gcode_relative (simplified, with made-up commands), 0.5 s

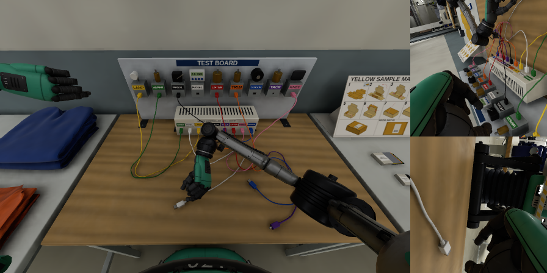R 312 63 75, -33 71 -62, -88 -46 -7, 15, tips 15 26 124, 15 67 126, 6 44 74, -10 40 66, -22 39 60. L 491 358 349, 83 -27 -49, 34 94 6, 12, tips 16 -28 124, 15 -65 126, 6 -43 74, -10 -40 66, -21 -39 59. Base. Head 0 43. Camera 109 0 566, 69 0 -73, 0 -100 0

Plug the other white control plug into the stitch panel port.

T1 G91 G1 X-4.6 Y9.3 Z-30.2 A0.3 B0.6 C-4.1 S15.1
T2 G91 G1 X0.0 Y0.0 Z0.0 A0.0 B0.0 C0.0 S11.7
